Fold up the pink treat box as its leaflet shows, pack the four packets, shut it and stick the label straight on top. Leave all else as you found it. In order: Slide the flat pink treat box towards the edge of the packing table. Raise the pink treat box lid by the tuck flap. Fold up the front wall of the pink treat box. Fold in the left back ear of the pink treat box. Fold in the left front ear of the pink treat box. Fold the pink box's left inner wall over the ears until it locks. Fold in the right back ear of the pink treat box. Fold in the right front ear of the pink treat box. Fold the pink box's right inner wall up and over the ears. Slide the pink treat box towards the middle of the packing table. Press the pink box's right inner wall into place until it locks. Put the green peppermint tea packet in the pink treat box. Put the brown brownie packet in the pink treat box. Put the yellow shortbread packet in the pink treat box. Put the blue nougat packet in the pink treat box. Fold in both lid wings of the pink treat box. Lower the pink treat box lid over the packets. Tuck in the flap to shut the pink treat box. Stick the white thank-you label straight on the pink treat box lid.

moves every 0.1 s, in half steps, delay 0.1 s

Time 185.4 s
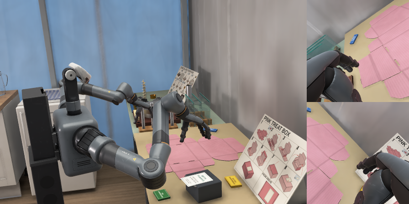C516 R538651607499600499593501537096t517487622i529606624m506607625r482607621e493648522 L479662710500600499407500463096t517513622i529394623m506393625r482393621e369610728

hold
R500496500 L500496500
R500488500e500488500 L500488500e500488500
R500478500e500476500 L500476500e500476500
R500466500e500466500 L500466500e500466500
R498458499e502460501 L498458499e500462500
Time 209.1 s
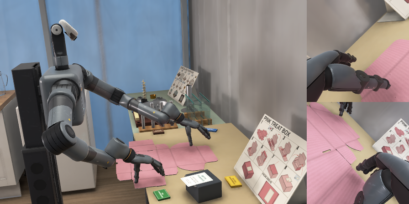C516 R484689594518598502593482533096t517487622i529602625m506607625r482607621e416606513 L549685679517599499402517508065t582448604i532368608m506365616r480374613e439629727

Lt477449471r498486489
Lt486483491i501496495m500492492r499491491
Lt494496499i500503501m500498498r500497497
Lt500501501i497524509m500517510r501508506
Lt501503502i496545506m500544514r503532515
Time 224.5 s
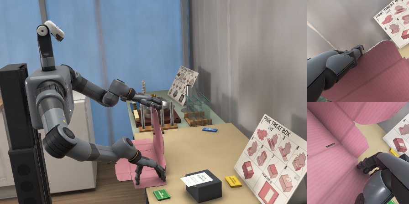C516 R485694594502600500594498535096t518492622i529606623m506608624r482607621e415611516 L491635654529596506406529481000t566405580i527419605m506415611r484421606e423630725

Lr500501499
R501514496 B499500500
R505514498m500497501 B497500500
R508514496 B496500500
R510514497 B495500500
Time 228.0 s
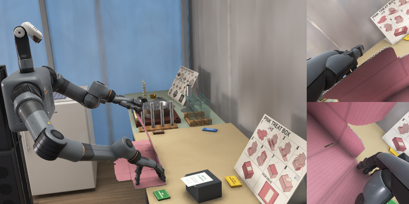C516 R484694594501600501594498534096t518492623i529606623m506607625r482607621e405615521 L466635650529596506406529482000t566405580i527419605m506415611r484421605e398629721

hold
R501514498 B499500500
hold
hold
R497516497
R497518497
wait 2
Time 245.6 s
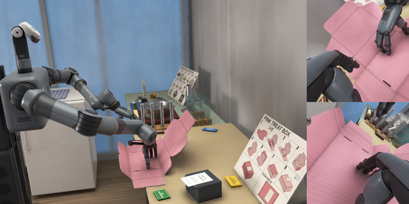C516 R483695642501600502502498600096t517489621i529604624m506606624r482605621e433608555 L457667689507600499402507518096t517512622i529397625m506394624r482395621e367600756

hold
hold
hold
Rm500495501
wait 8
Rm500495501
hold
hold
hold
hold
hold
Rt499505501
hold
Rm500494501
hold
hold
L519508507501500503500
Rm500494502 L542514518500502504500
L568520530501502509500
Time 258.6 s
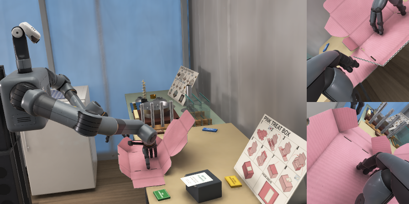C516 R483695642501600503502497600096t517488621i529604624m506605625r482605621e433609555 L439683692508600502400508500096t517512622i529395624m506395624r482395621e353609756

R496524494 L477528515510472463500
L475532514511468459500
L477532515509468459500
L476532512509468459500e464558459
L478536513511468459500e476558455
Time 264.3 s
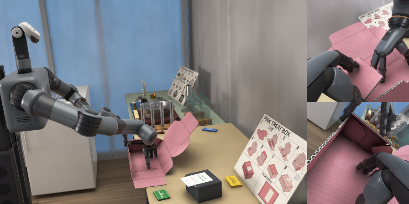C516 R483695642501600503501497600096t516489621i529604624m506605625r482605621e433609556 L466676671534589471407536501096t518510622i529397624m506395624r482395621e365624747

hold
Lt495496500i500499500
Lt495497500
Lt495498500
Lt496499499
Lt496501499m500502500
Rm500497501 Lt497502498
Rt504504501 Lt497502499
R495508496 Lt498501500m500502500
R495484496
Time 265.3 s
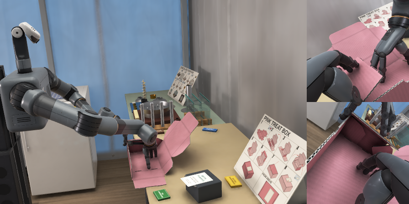C516 R483695642501600502501498600096t517489621i529604624m506605624r482605621e433609556 L466676671534590472407536501096t515516619i529395624m506395625r482395621e365623747

R500446496t503503501 Lt499500500
R505408493t499498501m500501500e503446469
R514398492502510501500t497497500m500502499e503438469 Lt501499500
R528402493503522499500t497497500m500503499
R544416497503534499500
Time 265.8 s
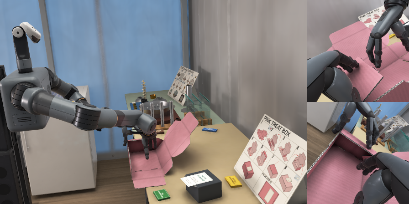C516 R483678640500600502504498600096t519490623i529604624m506603625r482605621e433599549 L466676671534590472407536502096t514517619i529395624m506395624r482395621e365623747

R556432504505546498500m500501500 Lt501499501
R562444506505552498500 Li500502501m500503501
R564446507506552496500
R564448507506552496500
R564448507506552496500 Lt501499501
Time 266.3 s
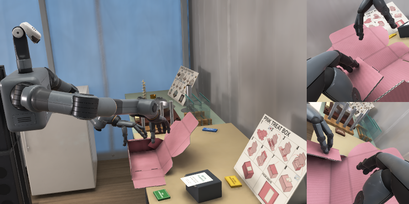C516 R498659641505600505544494589096t517489622i529604624m506605625r482605621e434589547 L466676671534590472407536502096t515518619i529396624m506395625r482395621e365623748

R564448507506552496500
R564448507506552496500e510496525
R564450507506554496500e515498535 Lt501498500
R563448509506554496500e516498542 Lt501497500
R573460510503546497500e520500561
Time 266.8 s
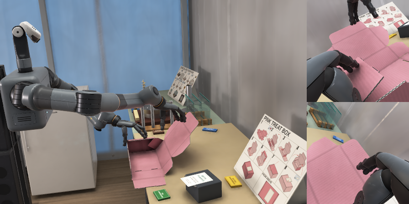C516 R518643643512599506584487552096t517489622i529604624m506605625r482605621e437587556 L466676671534590472407536502096t516519618i529396624m506395625r482395621e365623748

R588472511503538497500e517500575 Lt500497501
R588496509503524497500
R578520508501510498500 Li500501500
R552544504
R521562501
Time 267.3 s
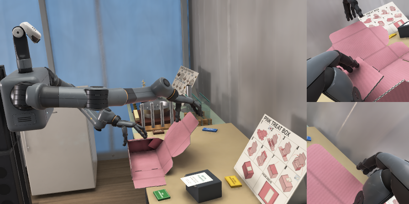C516 R537639645515599505594485530096t517489622i529604624m506605625r482605621e441589573 L466676672534590472407536502096t517518618i529396624m506395625r482395621e365623747

R493560497
R476536495 Lt499498501
R458508493
R441486493e495484434
R428480492
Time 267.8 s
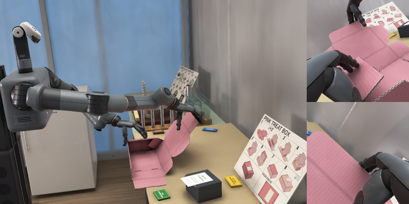C516 R535648645516599505594483530096t517489622i529608623m506605625r482605621e440594571 L467677672534590472407536502096t516518618i529396624m506395625r482395621e365623747

R422480492i499494502
R424480491i499493503 L501508503t500498501
R423484490 Li500502500
R422486492i499492503e485480454 Li500503501
R423490490 Li499505501
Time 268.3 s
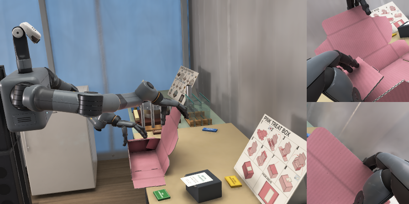C516 R516639642518598506594481530096t517489622i529608623m506605625r482605621e437589554 L466677672534590472407536502096t516518618i529396624m506395625r482395621e365623748

R423494490i499493502
R423500490 Li499507502m500502500
R423496490i500498501
R421498490i500501500e482492468 Li499506501
R421502490i500502500e485492473 Li499506501m500499500
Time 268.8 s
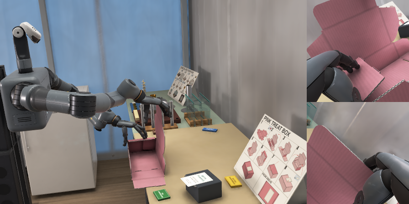C516 R495636639516599505594483530096t517489622i528600626m506605625r482605621e432587543 L467677671534590471407536502096t516518618i528400625m506397625r482395621e365623748

R423504490i500502499e486494475
R431504491i500503499 Lm500498500
R441502493i500504499 Li499504501
R463500497i501506498
R485502499 Li500504501
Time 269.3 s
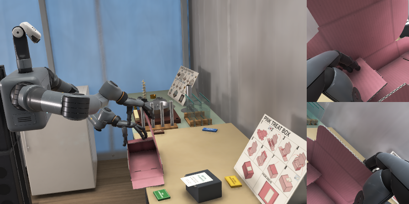C516 R474636636516599505594483530096t517489622i529602625m506605625r482605621e427586536 L467677671534590472407536502096t516518618i528405626m506394625r482395621e365623747

Ri500503499
R502502501499498502500 Lm500501500
Lt501498501i500502500
Ri500499501
R502500501i500498501 L501510503506502500500i500501500
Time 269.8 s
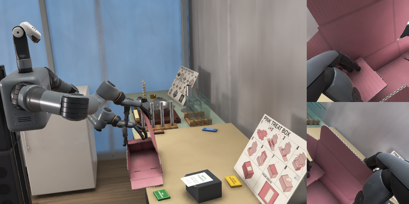C516 R473636636515599505594484531096t517489622i529607623m506605625r482605621e427586535 L467677671534590471407536502096t516518618i528406626m506394625r482395621e365623747

R506502502 L502514501515504499500
R508502501i500498501 L502516501522504498500m500501500
R511502500 L502520501524506498500m500501500
R513504500 L504524501524506498500t498497501
R514504503 L506528502527504497500
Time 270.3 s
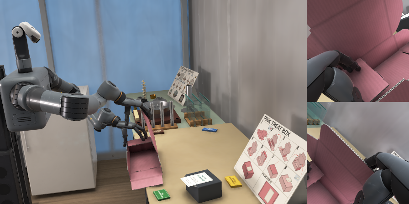C516 R474636636515599505594484531096t517489622i529605624m506605625r482605621e428586536 L466678671535592483408537511096t518519618i528407626m506395624r482395621e369622747

R514504503 L504528501527502495500t497497501i500498500
R510500502 L498524499525502496500i500497500m500503501e519506490
R506498500 L496520500523502496500i500496499
R506500500 L496518500523500496500i500495498r500502501
L497514503516498497500
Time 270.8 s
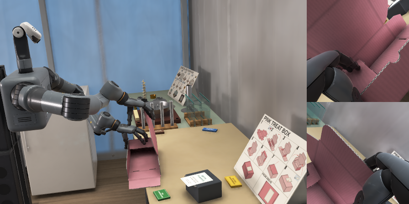C516 R477636637515599505594484531096t517489622i529604624m506605625r482605621e428586536 L467683671539592503410537522096t515518618i528403626m506394624r482394620e373624744

L499510504i500497499r500502501
L500508504i500497500m500504501r500502501
L500508504501500503500
Lt501499501i500498500
Lm500504501
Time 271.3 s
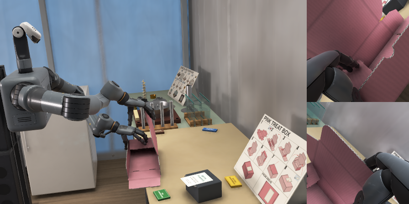C516 R478636637515599505594484531096t517489622i529604624m506605625r482605621e428586537 L467684671540591509410537524096t515517618i529397624m506394625r482394621e374625743

Lr500502500
Lm500505501
L499504504502498507500r500502500
L499500504504500517500
L497492503510502529500
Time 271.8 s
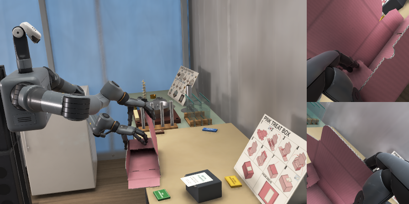C516 R478636637515599505594484531096t517489622i529604624m506605625r482605621e428586537 L467684671538592510409534525096t516518619i529397624m506394625r482395621e375625743

L496484500514504542500
L494480498516504549500m500506500
L494480498518504554500r500499500e571440486
L493482497517506551500t500496502e567446480
L494486498512510543500t500495503e552456481
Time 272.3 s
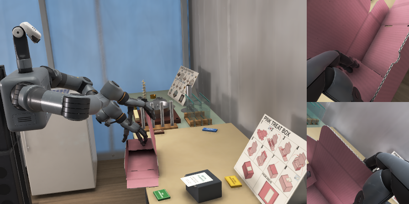C516 R478636637515599505594484531096t517489622i529604624m506605625r482605621e428586537 L465678672500597523405493531096t516517619i529397624m506397624r482396621e389613742

L497492503507516533500m500502501e533470487
L502496511502524522500m500501501
L506500519499534515500t500499500
Ri500501500 L510502525494544511500m500500501
L515506529491550507500m500499501
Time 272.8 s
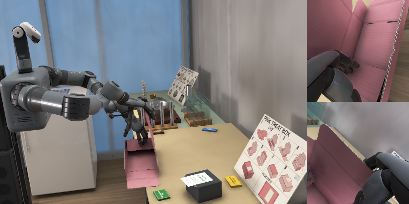C516 R478636637515599505594484531096t517489622i529604624m506605625r482605621e428586537 L464676674486594530419472552096t517511622i529397624m506398625r482395621e396604741

L519510530484550503500
L519512529481544499500m500497500
L517512523484534498500m500497499
L511510517488524498500
L507506509
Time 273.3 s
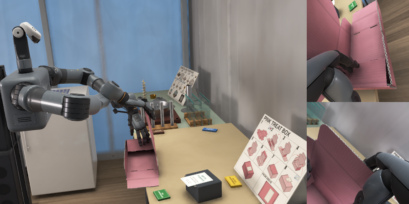C516 R478636637515599505594484531096t517489622i529604624m506605625r482605621e428586537 L469678680496598520447481583096t517511622i529397624m506395625r482395621e393599744

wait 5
Lm500501501
hold
hold
R509496499t499504501m500496500r500496500 L501510498502506501500t500490501i500504500m500505500r500505500
R520492499t499509501m500490500r501490500 L502518494503514499500t500485501i499509500m500510500r501510500
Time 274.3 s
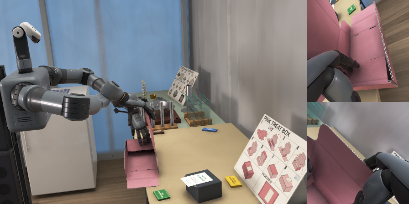C516 R478636637515599505594484531096t517490623i529604624m506604625r482604621e428586537 L469678680498598519451483586095t517508623i529398625m506395625r482396621e393600744

R532488499t500510501i500501500m500488500r501488500 L501522492503516499500t500485501i499510500m500512500r501512500
R541484498t500512500m500488500r501488500e508486507 L501522492503516499500t500487500i499507499m500512500r501512500
R543480495t500511500m500488500r501488500e505484504 L502522490503518499500t500486500i499508499m500512500r501512500
R541478488t500511500m500488500r501488500e501486498 L502522490503518499500t500487500i499510499m500512500r501512500
R533476476t500502500i500496501m500499500r500501500e492484486 L502520490503518499500t500493500i499511500m500512500r501512500
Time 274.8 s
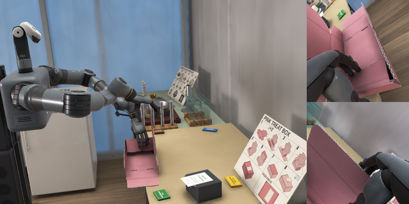C516 R487632636515599505594485531073t517506624i529605624m506587625r484586621e429584538 L470683678503598520464482592059t517487623i527412625m506411624r484414621e395601742

R522474463t500509500i499489502m500499500r500503500 L503520493503518499500t500497500i499512500m500498500r500499500
R515474454t500501500i500496501m500497500r500497500 L504518495504514501500t500503500i500505500r500496500
R511474448t500503500i500495500m500495500r500495500 L505514498502510505500i500499500m500499500r500499500
R506480445501498503500t500502500i499492499m500496500r500495500 L506512500500508504500t501488499i500503500m500507500r500502500
R503490441502496505500i499491499r500497500 L508510501500508504500t501489499i500503500r500501500
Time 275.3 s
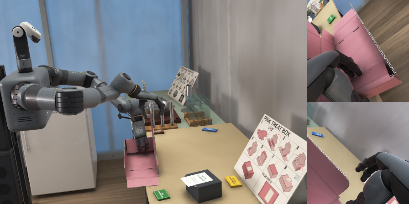C516 R493625625515599505594484531059t517512624i528595626m506581625r484582621e424579532 L471687676504598521477480595052t517486624i526422625m506414624r484417621e399604738

R496500441505494508500i499491500 L508510501500508506500i500504500r500501500
R492510441507492509500i499490500m500499500 L508510501500508506500t500493499i499507499m500504500
R492516441508490512500t500510499i500495500m500496499 L507510503500506504500t500492499i499508499m500504500r500502500
R490520447508490512500t500500499i500500499m500499500 L506508500500506504500t500491499i499507499m500504500
R492514469t500498500i500497500 Lt501490498i500506499m500504499r500502500
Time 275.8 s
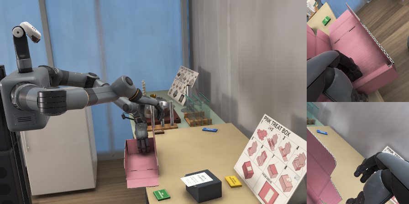C516 R491627609505599512592491537045t517518624i527582625m506578624r485579621e413575521 L473690677501598521485480597035t517477623i526428624m506423624r484419621e402605735

R497504490501498503500m500502500 L502502501t501489498i500507499m500504499r500502500
Rm500501500 Li500507499r500502500
Ri500499500 Lt500497500i500505500
R499502497 Lt500496499i500507499m500502500r500502500
R496512477504496506500 L499500502t500488497i499511498m500504500r500503500
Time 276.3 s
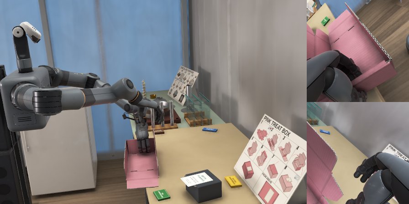C516 R490628606503599513592492539048t517514624i526579625m506579625r485579621e409574519 L473690677500598521486480597028t517473623i526430625m506427623r485422621e403606734

R492522454507492511500 L499500504502500501500t501487497
R490528447507490511500 L498500506t501484496i499512497m500505499r500503500
R489532449507490511500 L500500506t502483496i499513497m500505499r500503499
R493538455507492511500 L500500506t502483495m500506499r500503499
R499546461505494508500 L500498506t502482494i499514496m500507498r500503500
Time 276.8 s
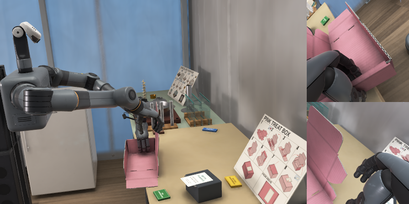C516 R487635595493598519589498546048t517514624i526579625m506579625r485579621e403572515 L473690678500598521486479597024t516470623i525432625m506429624r485426620e402605734

R502552471502496505500 Lt502481494i499515496m500507498
R504556478501498503500e506508502 L500498504
R507558486 L498498506t502481493i499515495m500507498r500503500
R508556490 L498498506t502481493i499516495m500507498
R507552492 Li499516495m500507498r500503499
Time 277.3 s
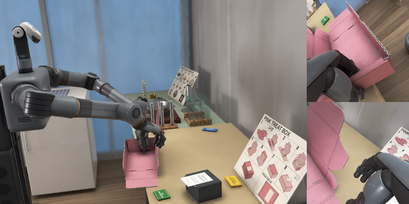C516 R488650588488597521588500548048t517514624i526579625m506579625r485579621e403575515 L473690679500598521486479597013t516464621i525436624m506433623r485430621e402605735

R507546492 Lt502483494i499516495m500507498r500503499
R505536493500500500500 Lt502484494i499515494m500506498r500503500
R501526496 Lt503483493i499515494m500506498r500502500
R501512498 Lt503482493i499516494m500507498r500502500
Lr500503500
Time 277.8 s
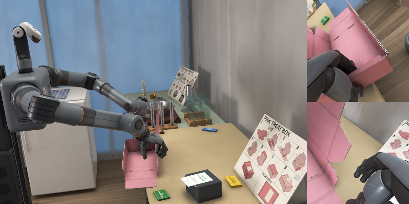C516 R490660587488597521588500548048t517514624i526579625m506579625r485579621e406580516 L473690679500598521486479597005t516460620i525440623m506437622r486434620e401605735

Li499516494
Lt503481492i499517494m500508498
Lt503480492r500503499
hold
Lt503478491i499518493m500508497
hold
L500498500
L497496501
hold
Lm500509496
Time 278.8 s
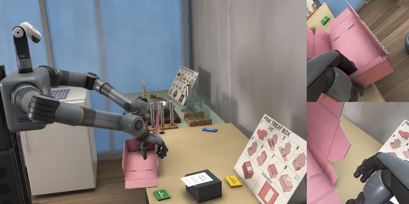C516 R490661587488597521588500548048t517514624i526579625m506579625r485579621e406580516 L473689679500598521486479597005t516461622i525441624m506438623r486436620e401605735

L498500499
hold
hold
L500504500
L500508500e503498497
L500510500e503498497
